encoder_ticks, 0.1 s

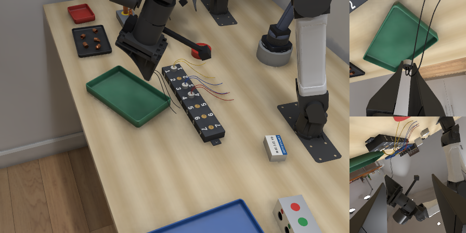R joints 8 -19 142 26 19 -39, 259 -118 899, 3 96 -28, -95 12 30, 75. L joints 24 17 85 57 87 -9, 421 138 900, 30 -19 -93, 55 84 0, 16. Camera 591 813 1450, -24 -67 -70, -96 29 4
2139,1833,3667,2341,2262,1602,75,2319,2244,3015,2698,3037,1947,16

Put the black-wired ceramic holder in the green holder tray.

2139,1833,3667,2341,2262,1602,75,2329,2367,2845,2740,3002,1851,11
